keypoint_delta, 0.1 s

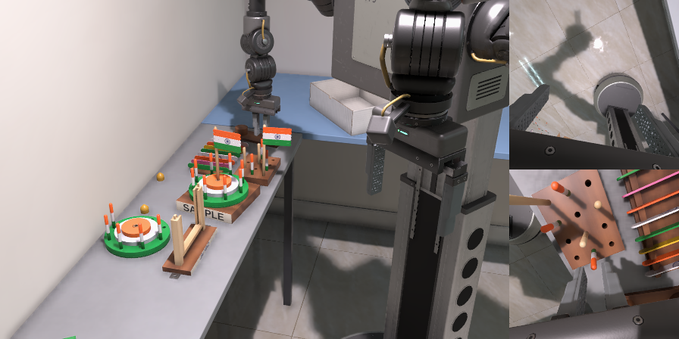R 7 790 1716, 0 100 0, -89 0 46, 20. L 188 404 652, 0 100 0, -56 0 83, 110. Base. Camera 908, -1 47 88, 100 2 0

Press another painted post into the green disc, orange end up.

R501499500499501500499501500 L501500500500499500500499500 B500500500
